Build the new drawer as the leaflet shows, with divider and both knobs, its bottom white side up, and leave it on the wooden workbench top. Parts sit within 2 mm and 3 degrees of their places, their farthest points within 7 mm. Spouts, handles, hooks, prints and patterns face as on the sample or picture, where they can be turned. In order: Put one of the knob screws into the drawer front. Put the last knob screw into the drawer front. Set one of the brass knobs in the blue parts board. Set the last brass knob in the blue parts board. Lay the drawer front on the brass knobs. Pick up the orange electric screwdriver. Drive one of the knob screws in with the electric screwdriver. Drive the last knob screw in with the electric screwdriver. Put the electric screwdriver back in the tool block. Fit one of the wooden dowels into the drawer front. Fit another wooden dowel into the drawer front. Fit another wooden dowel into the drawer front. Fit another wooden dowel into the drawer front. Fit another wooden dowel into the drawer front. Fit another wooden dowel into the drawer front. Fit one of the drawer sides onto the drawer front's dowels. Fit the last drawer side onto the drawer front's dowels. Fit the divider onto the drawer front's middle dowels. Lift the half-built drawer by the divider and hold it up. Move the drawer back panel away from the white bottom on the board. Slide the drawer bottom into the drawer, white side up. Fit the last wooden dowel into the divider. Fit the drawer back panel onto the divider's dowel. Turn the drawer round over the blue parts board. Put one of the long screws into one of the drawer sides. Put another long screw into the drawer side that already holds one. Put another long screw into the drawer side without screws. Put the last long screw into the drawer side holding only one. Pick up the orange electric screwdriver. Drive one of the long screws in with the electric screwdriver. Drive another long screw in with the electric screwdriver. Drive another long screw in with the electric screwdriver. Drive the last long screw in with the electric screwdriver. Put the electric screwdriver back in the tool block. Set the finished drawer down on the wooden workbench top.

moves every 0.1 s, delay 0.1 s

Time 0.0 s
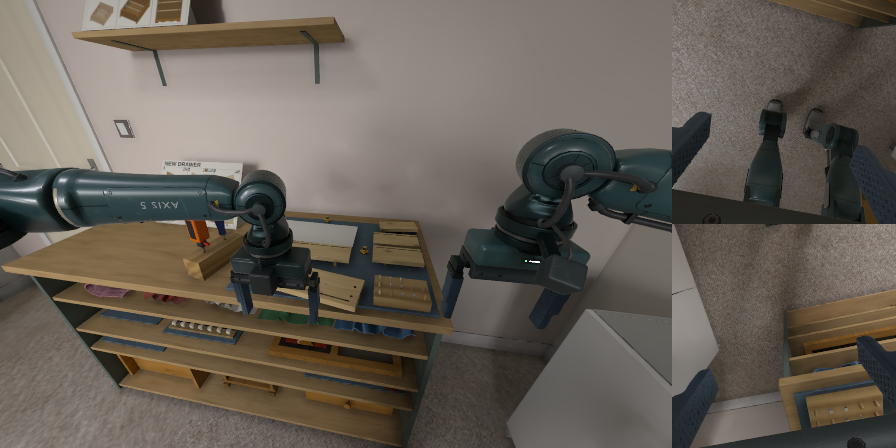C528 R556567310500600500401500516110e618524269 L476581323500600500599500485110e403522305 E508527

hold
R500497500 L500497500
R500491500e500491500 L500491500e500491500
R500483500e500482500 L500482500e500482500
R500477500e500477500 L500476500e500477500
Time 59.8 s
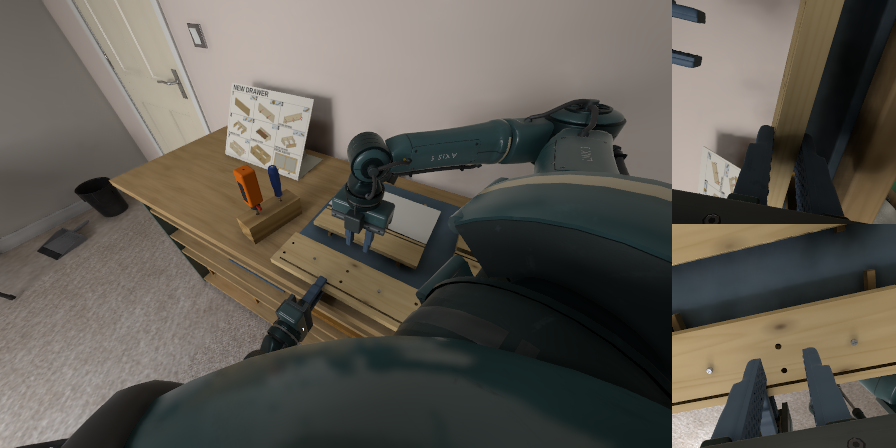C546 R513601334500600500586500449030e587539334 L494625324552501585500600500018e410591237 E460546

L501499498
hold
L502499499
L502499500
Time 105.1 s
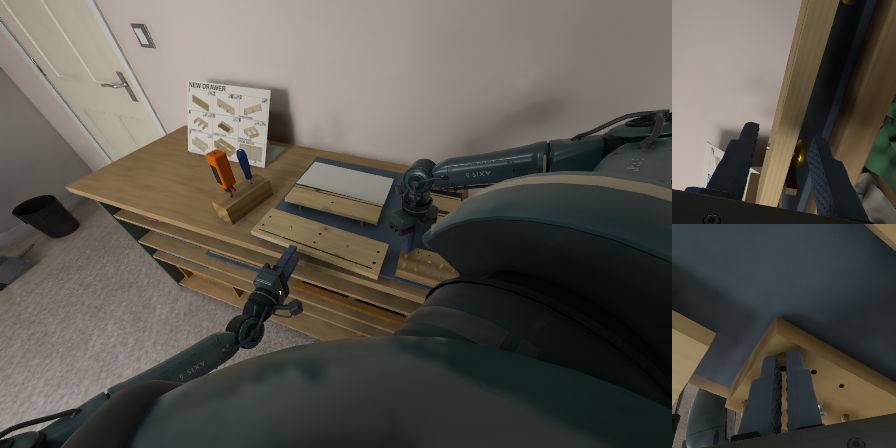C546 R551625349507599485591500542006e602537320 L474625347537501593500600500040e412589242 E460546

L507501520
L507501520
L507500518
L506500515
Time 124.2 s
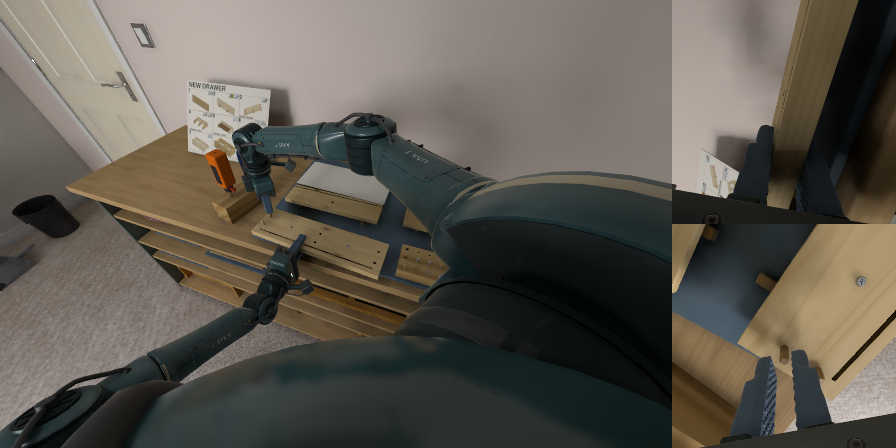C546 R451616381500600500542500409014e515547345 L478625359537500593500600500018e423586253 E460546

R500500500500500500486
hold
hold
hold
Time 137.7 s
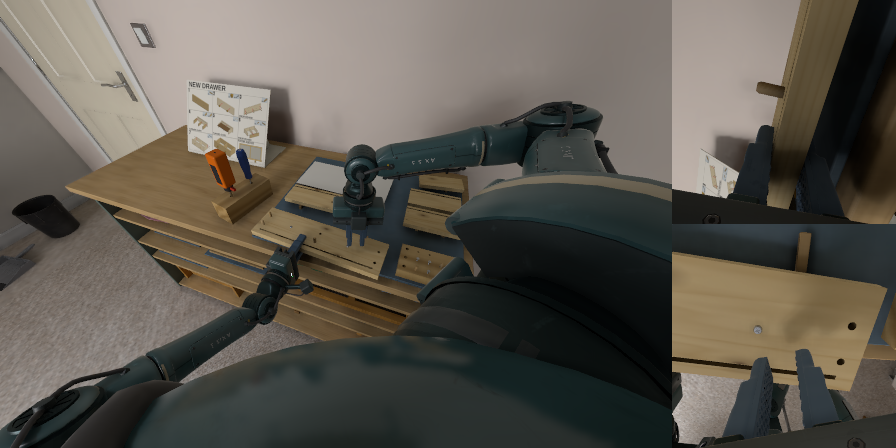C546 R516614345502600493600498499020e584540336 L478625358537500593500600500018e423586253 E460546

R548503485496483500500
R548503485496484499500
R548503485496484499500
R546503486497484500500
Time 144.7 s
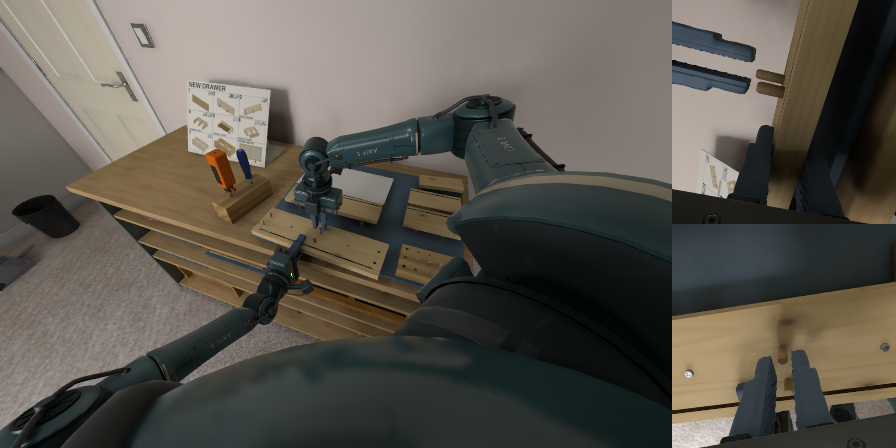C546 R490616363500600500594500466014e560541347 L478625359537500593500600500018e423586253 E460546

hold
R499500501500500500486
hold
R500500500
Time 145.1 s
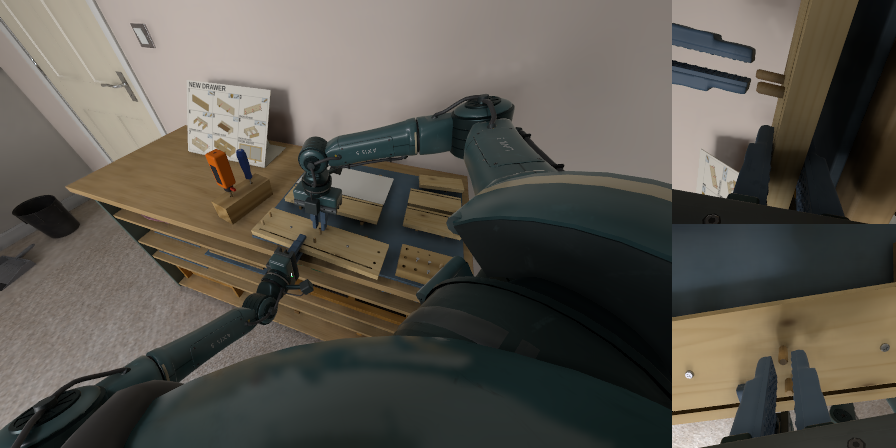C546 R490616363500600500594500466009e560541347 L478625358537500593500600500018e423586253 E460546

hold
R500502500
R500505500
R500508500
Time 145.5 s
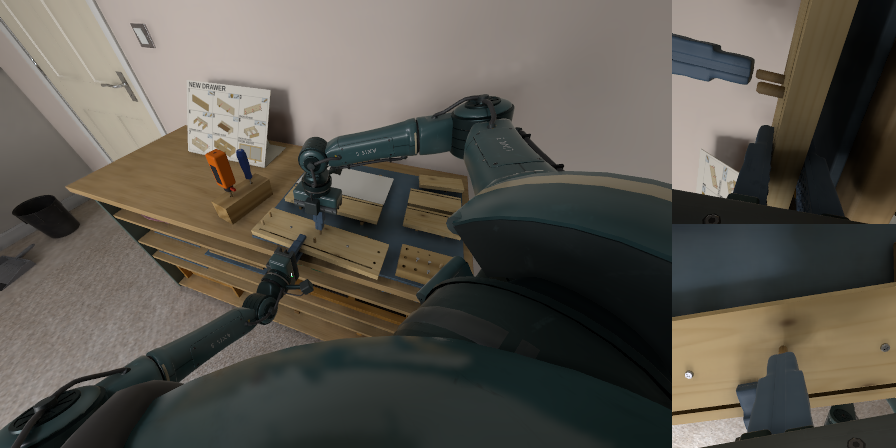C546 R490617363500600500594500466000e560541347 L478625358537500593500600500018e423586253 E460546

R501509500
R502510499499500499500
R502511499
R503512498
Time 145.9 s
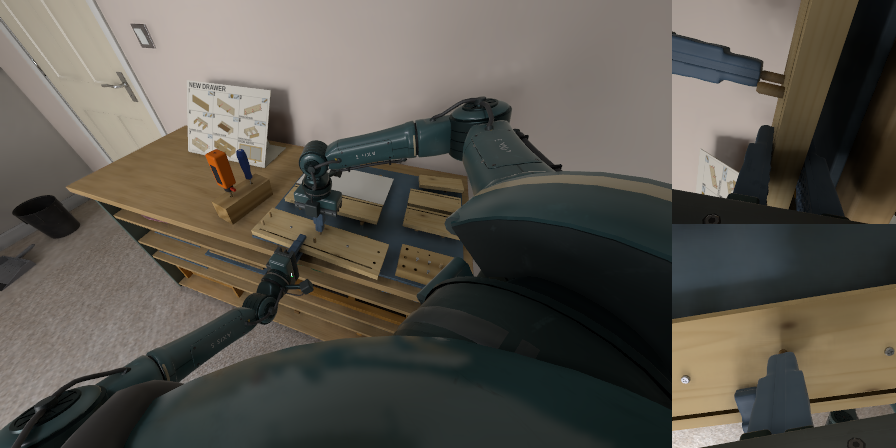C546 R490619363501600500594500466000e560542348 L478625359537500593500600500018e423586253 E460546

R503512498
R504514498
hold
hold
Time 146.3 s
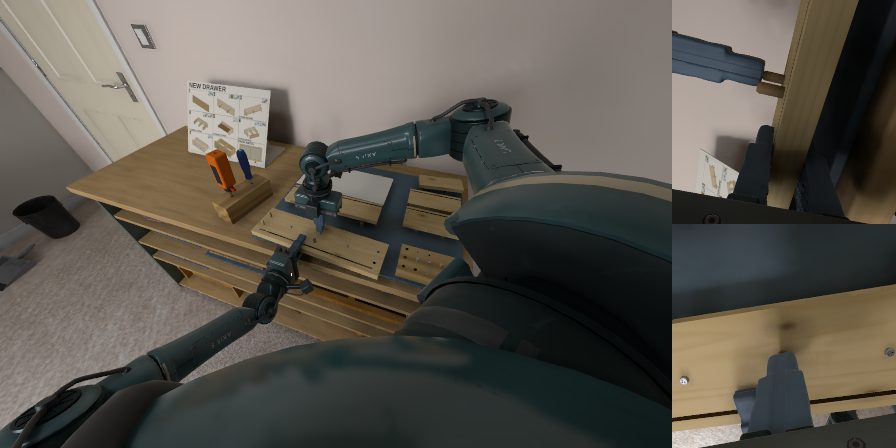C546 R490619363500600501594500466000e560542348 L478625359537500593500600500018e423586253 E460546

hold
hold
R502505499
R502497499
R508489497499498500500
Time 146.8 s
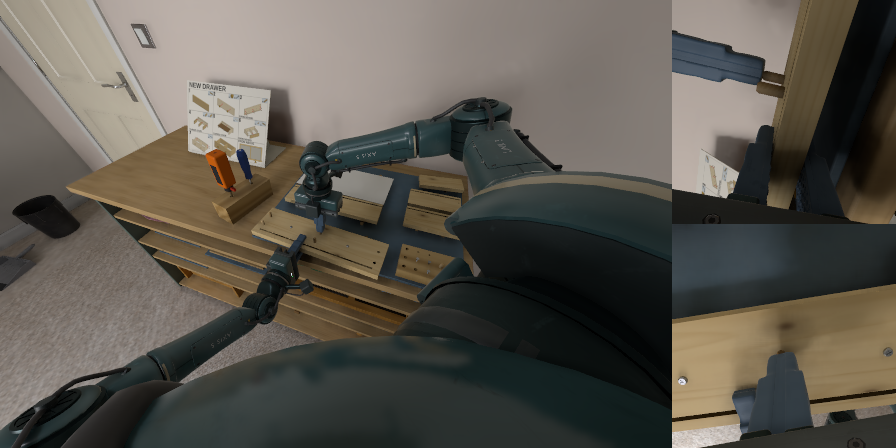C546 R490619362501600500594499466000e560542347 L478625359537500593500600500018e423586253 E460546

R516482495499495501520e519489495
R531488490498491500500
R542497486498488500500
R548502484497486500500
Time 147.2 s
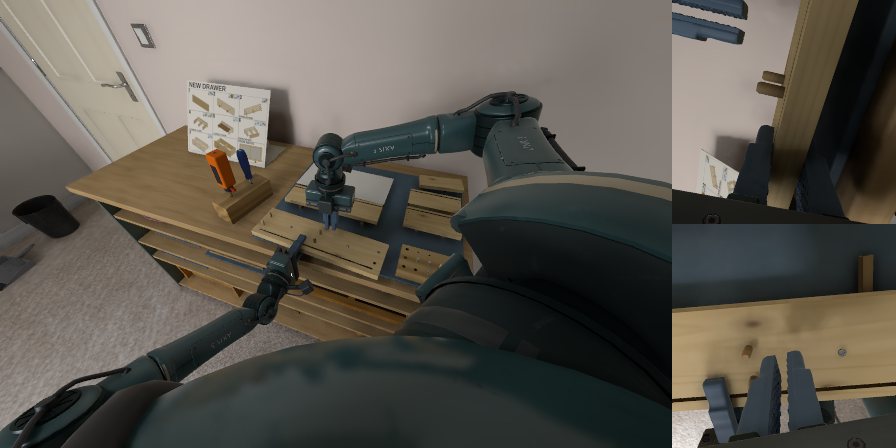C546 R500614359501600498597499475012e568539345 L478625358537500593500600500018e424586253 E460546

R550503484496486500500
R549502484497486500500
R549502484497486500500
R549502484497486499500
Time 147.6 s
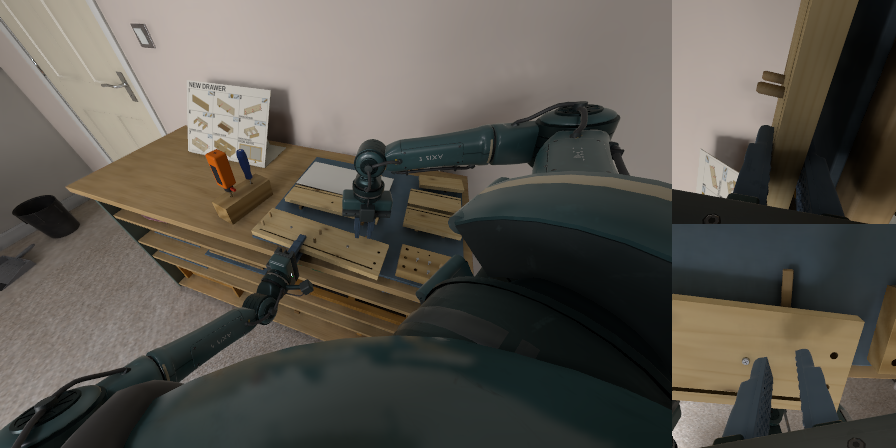C546 R521614352501600494600499496020e587539334 L478625358537500593500600500018e423586253 E460546

R550503484497486499500
R549502484497486499500
R549502484496486499500e529499460
R549502484496486500500e526499458
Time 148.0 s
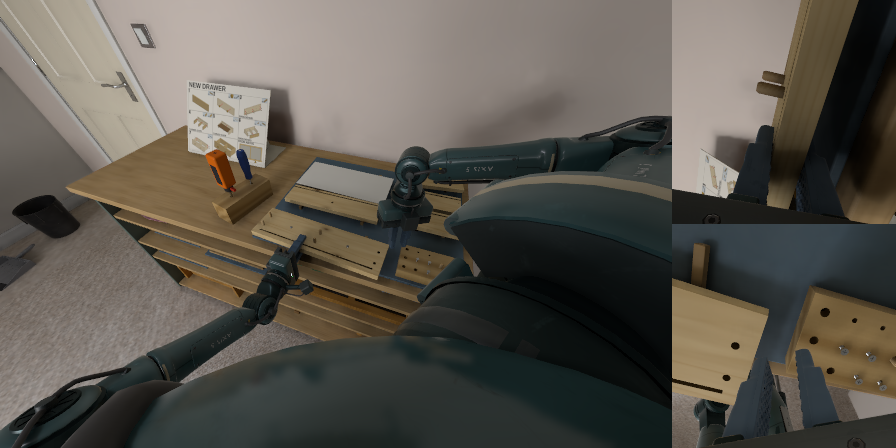C546 R543615344504599490599498517020e603538319 L478625358537500593500600500018e423586253 E460546

R548502484497486500500e523497458
R547502485497487499500e519496461
R542504487497488499500e513496466
R529509492498491500500
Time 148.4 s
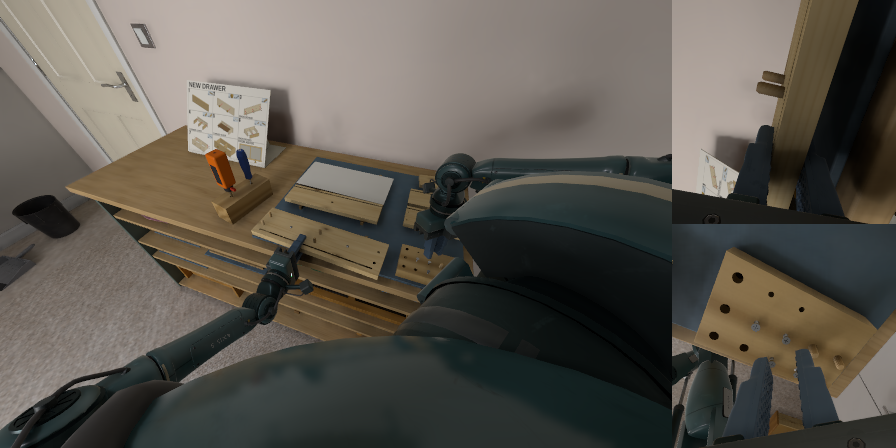C546 R564616337507599485593499536020e613537300 L478625359537500593500600500018e423586253 E460546

R515512496
R506509499
R501503500500499500500
hold
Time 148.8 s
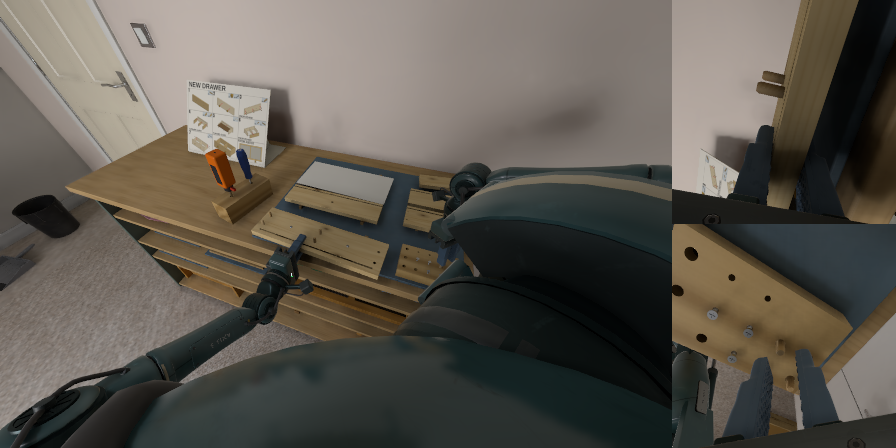C546 R570619335507599485591500542020e615536294 L478625358537500593500600500018e423586253 E460546

hold
hold
R500507499500501500500
R500513498
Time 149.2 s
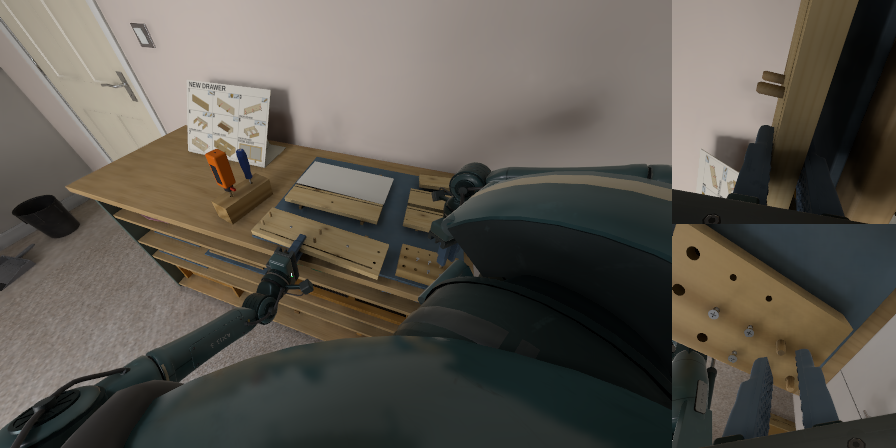C546 R570620335507599485591500542020e615536295 L478625358537500593500600500018e423586253 E460546

R500514498499501500500
R500512499
R500508500
hold
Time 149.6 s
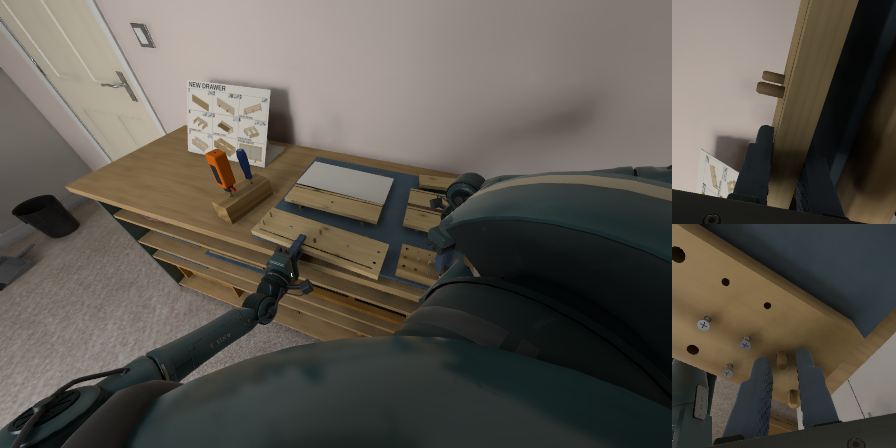C546 R570625334507598484591500541020e614536297 L478625358537500593500600500018e423586253 E460546

hold
R500499500500500500480
hold
R499500500
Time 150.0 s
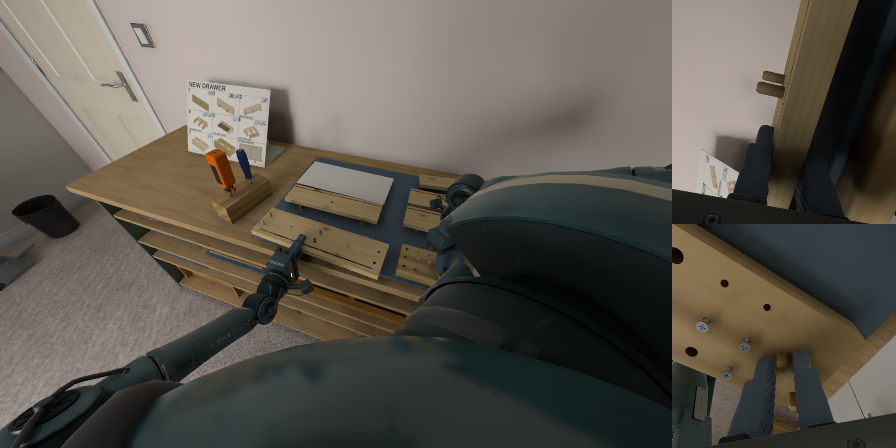C546 R570625334507598484591500541011e614536297 L478625358537500593500600500018e423586253 E460546

hold
hold
hold
R500492501
R499483501e503502492
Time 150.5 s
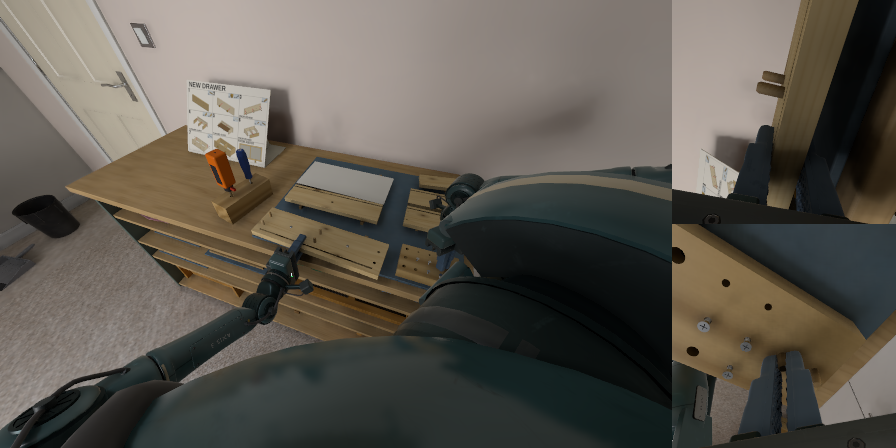C546 R570625334507598484591500541006e614536297 L478625358537500593500600500018e423586253 E460546

R494478500e501503493
R485478500
R470483500500500499500
R457490501
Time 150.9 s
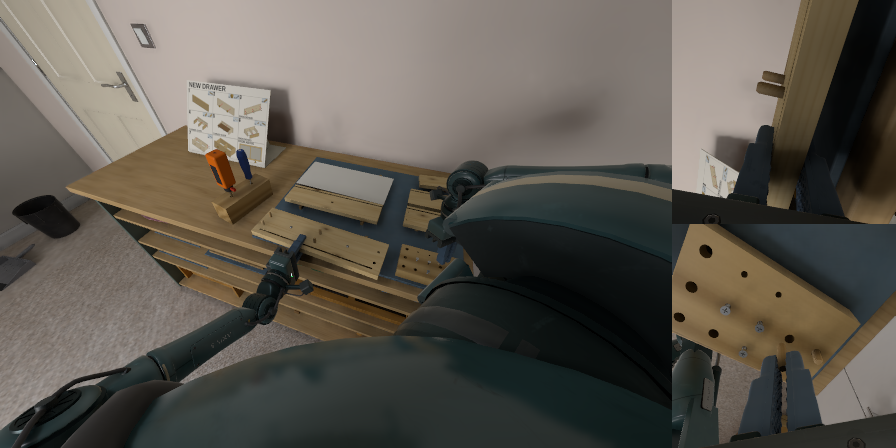C546 R566617335507598484591500541006e614537296 L478625359537500593500600500018e423586253 E460546

R450494502
R448495502
R448494502
R450494501
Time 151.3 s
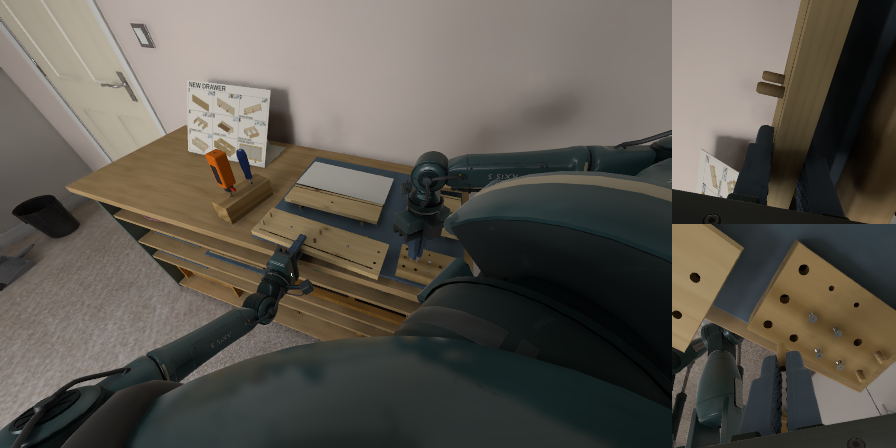C546 R546613335508598484591499541006e606538313 L478625358537500593500600500018e423586253 E460546

R457498501
R468503501
R482509501
R493513501
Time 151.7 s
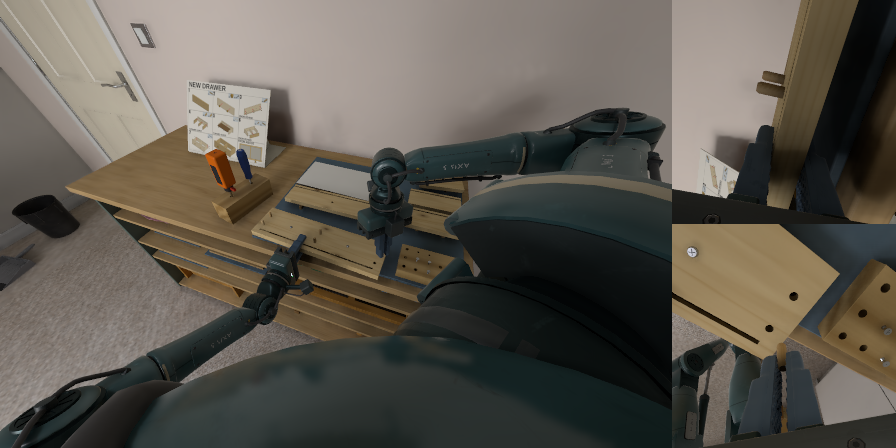C546 R527612336508598484591499541006e594539328 L478625358537500593500600500018e423586253 E460546

R499510500
R501504500
hold
hold
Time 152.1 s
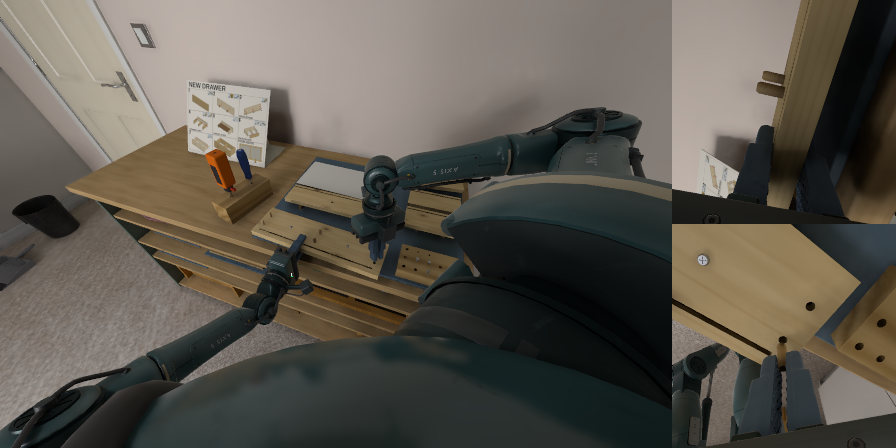C546 R526616336508598484591500541006e592540330 L478625358537500593500600500018e423586253 E460546

R500503501499499500500
R500506502
R500507500
R501506498
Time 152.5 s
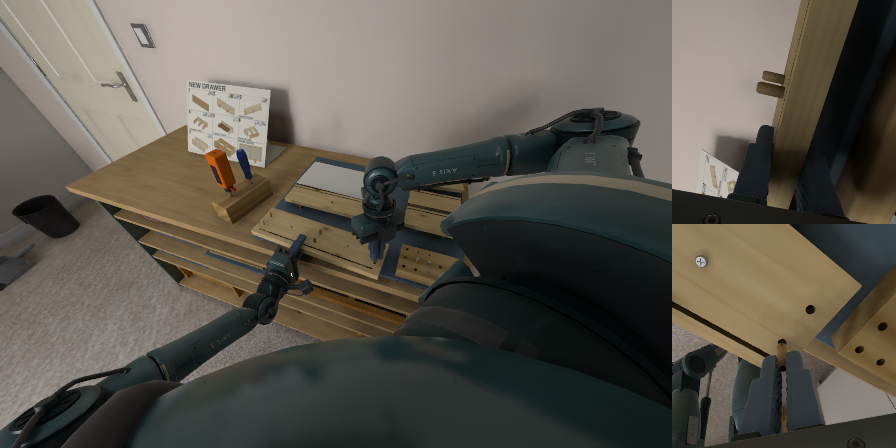C546 R526617337508598484591500542006e591540331 L478625358537500593500600500018e423586253 E460546

R501507499
R500508501
R500506500
R500504500500500501500
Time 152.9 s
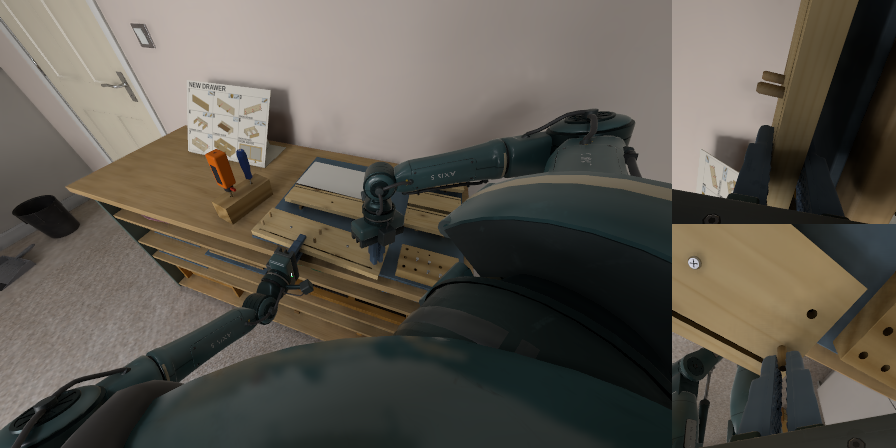C546 R526620336508598484591500542006e591541331 L478625359537500593500600500018e423586253 E460546

hold
hold
R500502500500500500510
R500501500500500500508
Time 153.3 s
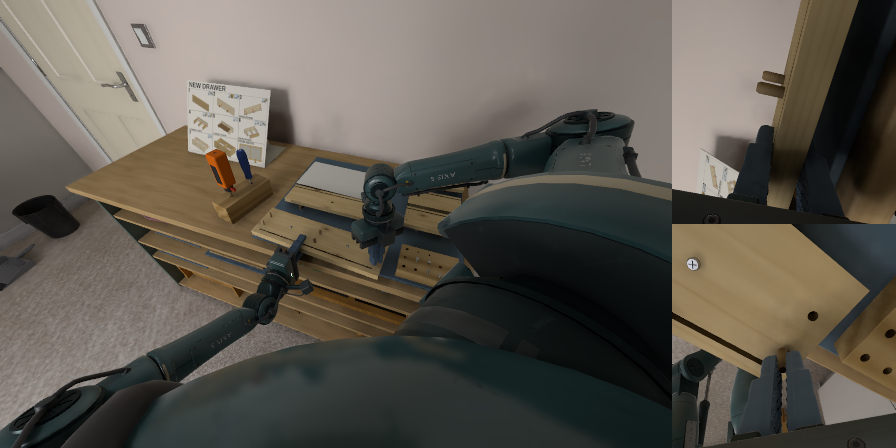C546 R526621336507598484591500542006e591541331 L478625359537500593500600500018e423586253 E460546

hold
hold
hold
R499496502504500502500
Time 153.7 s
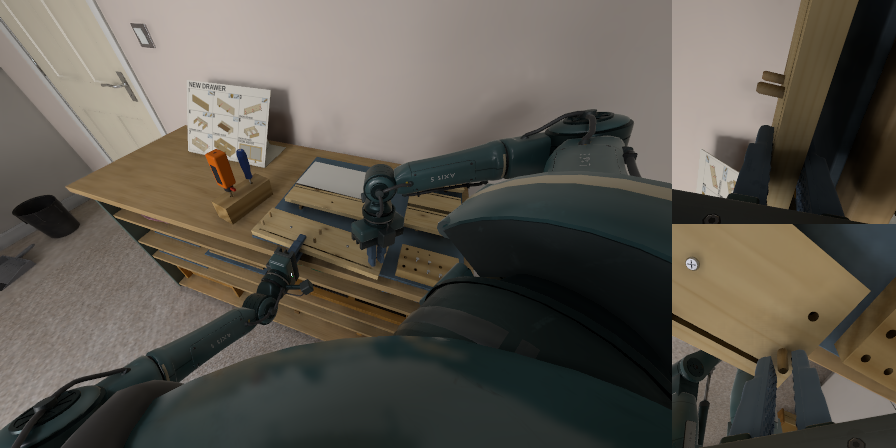C546 R526621336507598484591500542014e591541331 L478625358537500593500600500018e423586253 E460546

R499492503509500504500
R499490503511500505500
R499490502510500505500
R499494502
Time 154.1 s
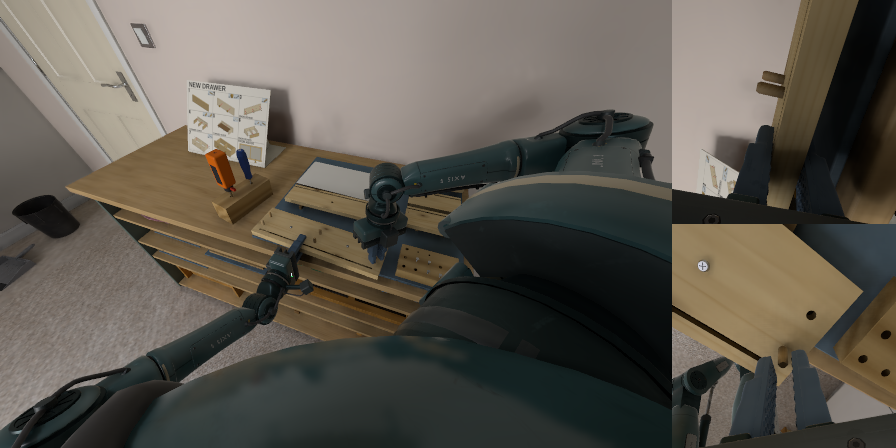C546 R526618337503600495591500542014e595540328 L478625359537500593500600500018e423586253 E460546

R499498501502500501500
hold
hold
R500500500500500500486
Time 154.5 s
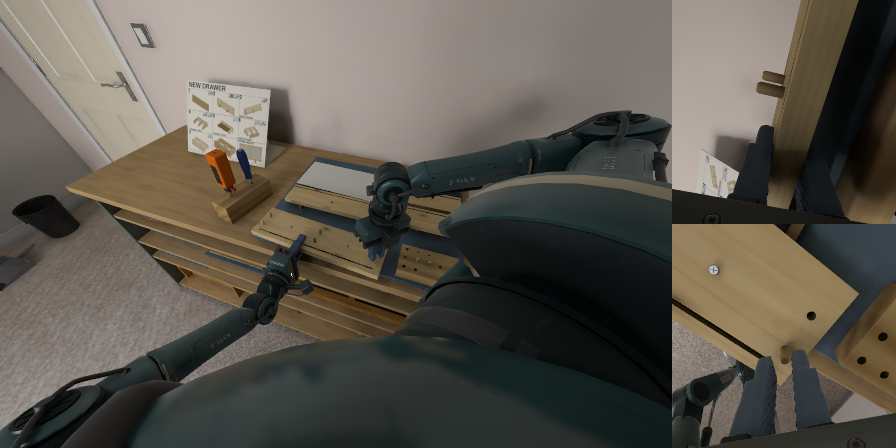C546 R525616337500600500591500542014e596539326 L478625358537500593500600500018e423586253 E460546

hold
hold
hold
R500501500
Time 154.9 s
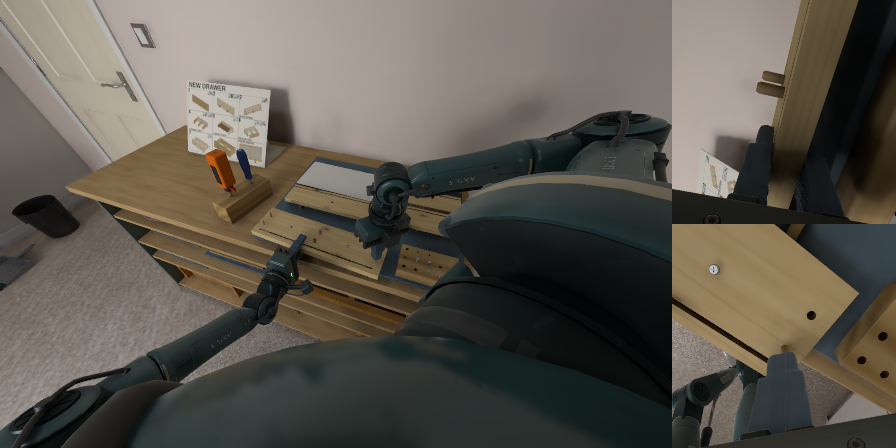C546 R525616337500600500591500542000e596539326 L478625358537500593500600500018e423586253 E460546

R500504500
R500507500
R501507500499500500500
R501507500
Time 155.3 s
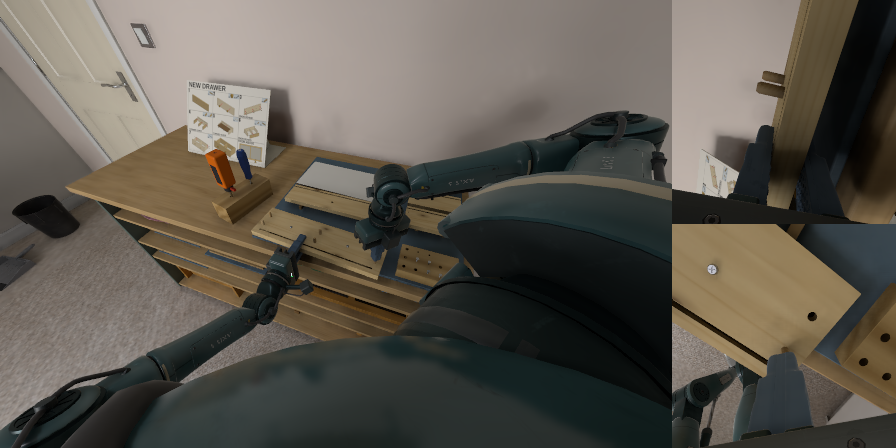C546 R525618337500600500591500542000e596540326 L478625358537500593500600500018e423586253 E460546

R502510499
R502511499
R502512499499500499500
R502514499
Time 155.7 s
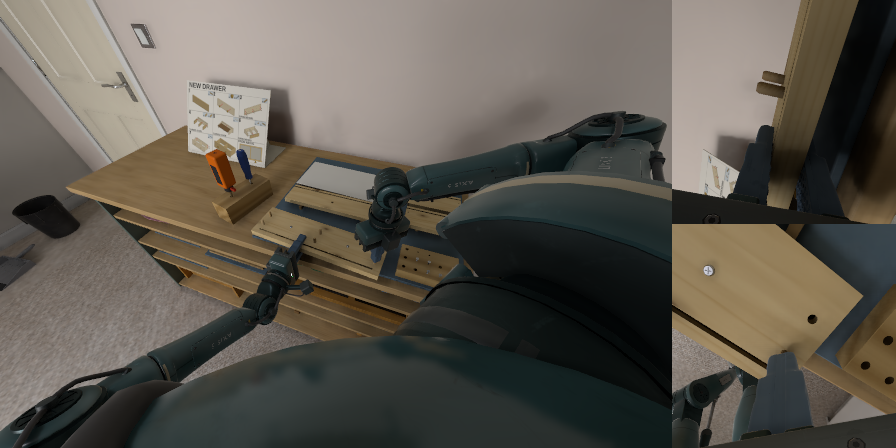C546 R526619337500600500591500542000e596540327 L478625359537499593499600502018e424586253 E460546

hold
hold
hold
R501504500
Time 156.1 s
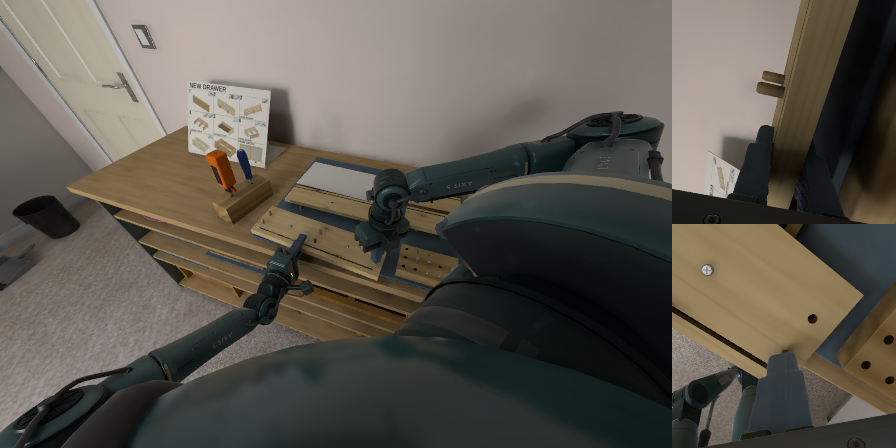C546 R526619338500600500591500542000e596540327 L478624359537498593498600503018e424586254 E460546

R502496501
R509488500
R517482499499500500520
R532489498497500499500e525497469 Le500499499
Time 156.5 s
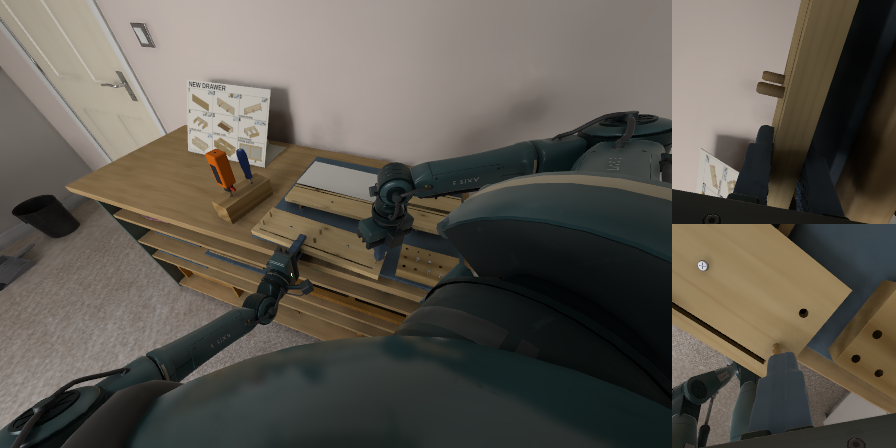C546 R528615337501600499591500542000e597539325 L478625358537500593500600500018e423586253 E460546

R545499497496500498500
R551503496496500498500
R553503496495500498500
R552503496495500498500
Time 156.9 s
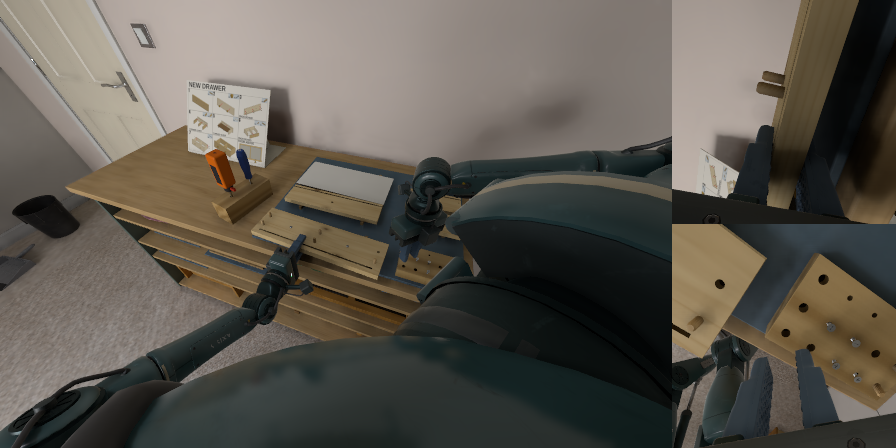C546 R548615335503600493591500542020e609538309 L478625358537500593500600500018e423586253 E460546

R552504496496500497500
R550504496496500497500e510495467
R545505497496500497500e507496474
R531509498497500498500e504498485
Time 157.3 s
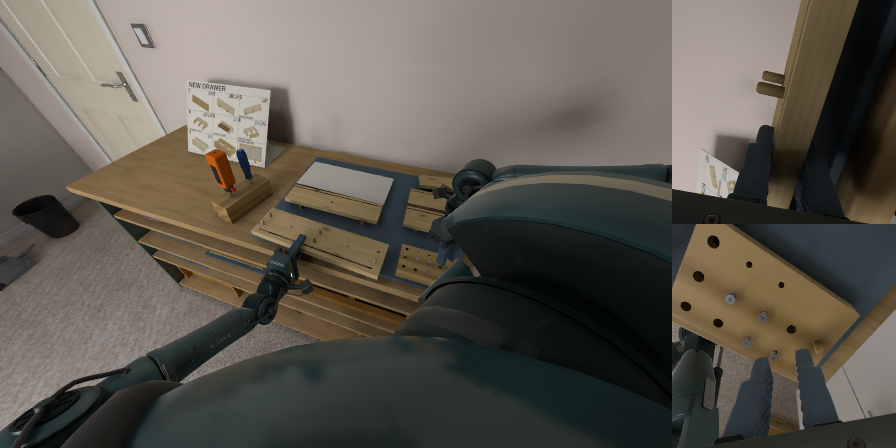C546 R570616333506599486591500542020e615535292 L478625358537500593500600500018e423586253 E460546

R516513499
R506509500
hold
R500501500
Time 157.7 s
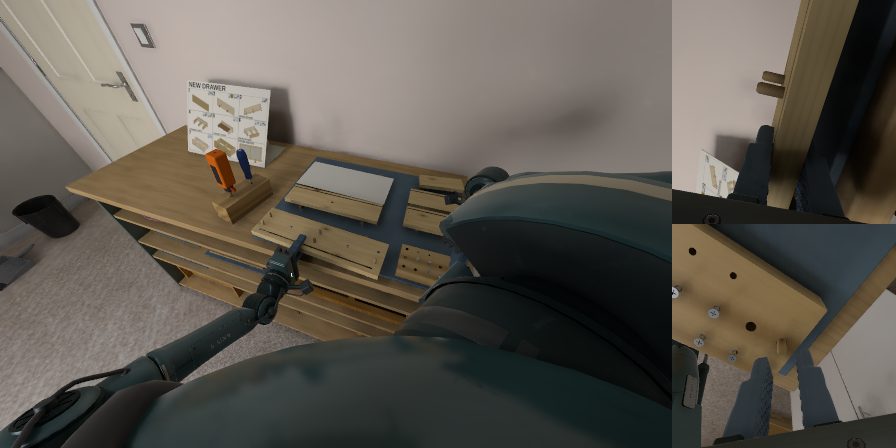C546 R577620332507598484591500542020e616535288 L478625358537500593500600500018e423586253 E460546

hold
hold
R499506500
R499512499
R500513499499500500500
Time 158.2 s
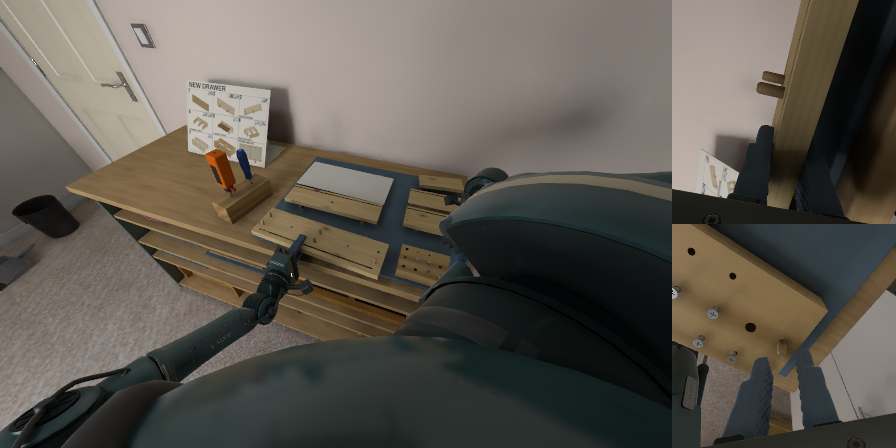C546 R577621332507599484591500542020e616534289 L478625358537500593500600500018e423586253 E460546

R500511500
R500507501
hold
hold
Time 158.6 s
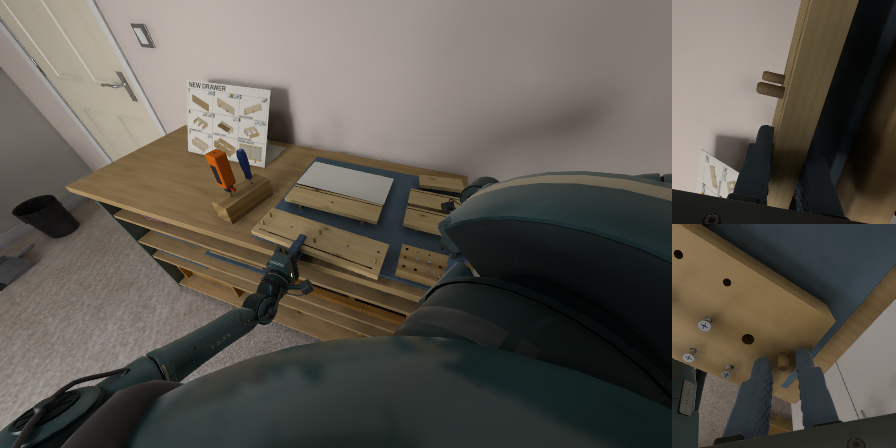C546 R577625332507598484591500542020e615535291 L478625358537500593500600500018e423586253 E460546

R500500500500500500480
hold
hold
hold
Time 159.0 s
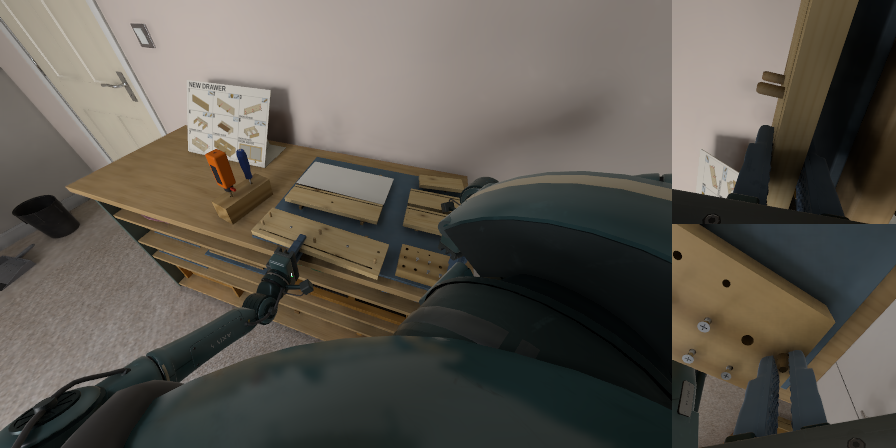C546 R577625332507598484591500542007e615535291 L478625358537500593500600500018e423586253 E460546

hold
hold
hold
R500491500
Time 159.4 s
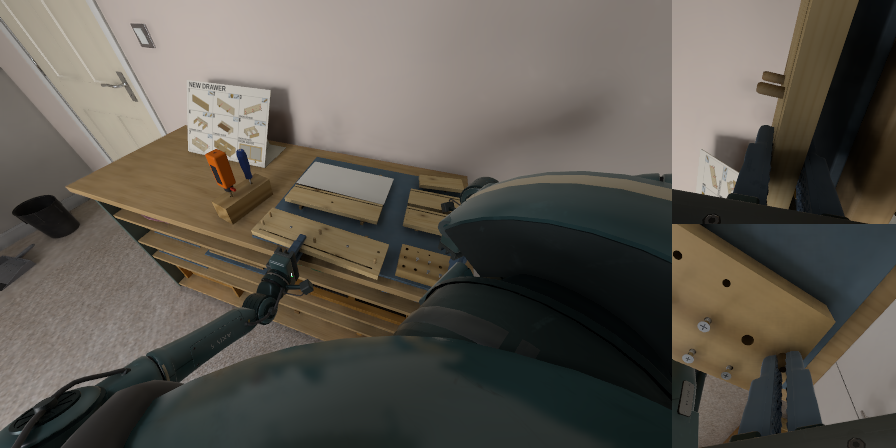C546 R577625332507598484591500542006e615535291 L478625358537500593500600500018e423586253 E460546

R499481501
R492477502e501502495
R482479505
R466484509
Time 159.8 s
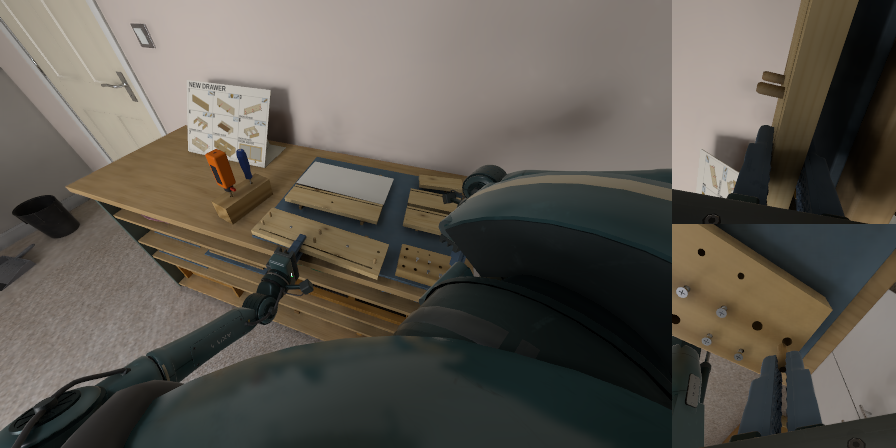C546 R574618332507598484591500542006e616534289 L478625359537500593500600500018e423586253 E460546

R453491512
R447495514
R446495514
R447494515
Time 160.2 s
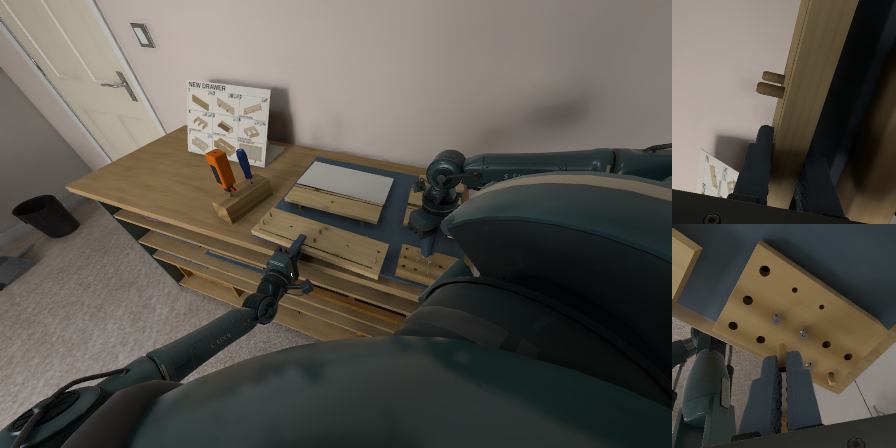C546 R554613338508598484591500542006e611536304 L478625358537500593500600500018e423586253 E460546

R448495514
R455497512
R464501509
R479509506
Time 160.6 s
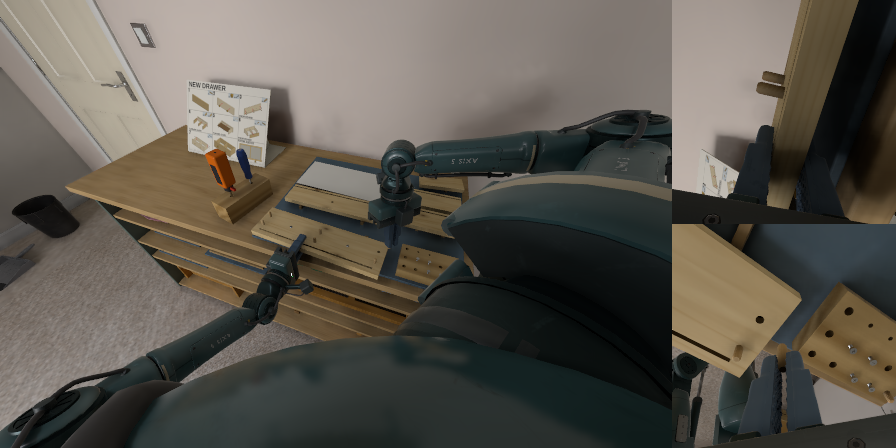C546 R533612344508598484591500542006e598539324 L478625358537500593500600500018e423586253 E460546

R493515503
R499511501
R500504500
hold
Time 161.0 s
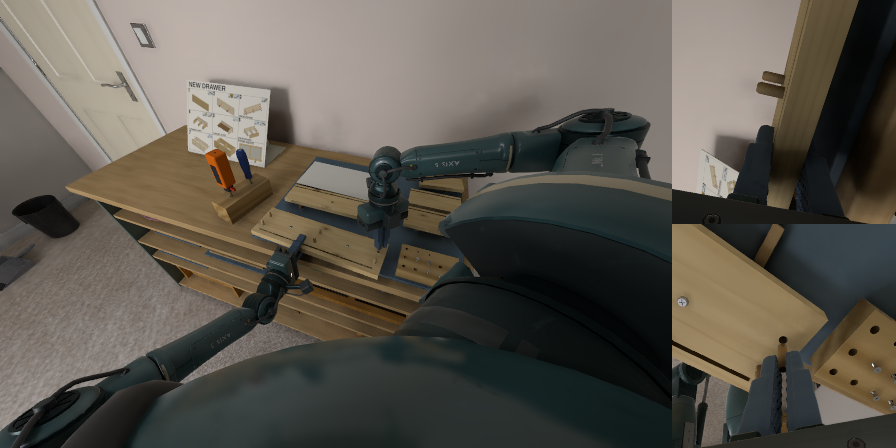C546 R529616345507598484591500542006e593540329 L478625358537500593500600500018e423586253 E460546

hold
hold
hold
hold
R500503502
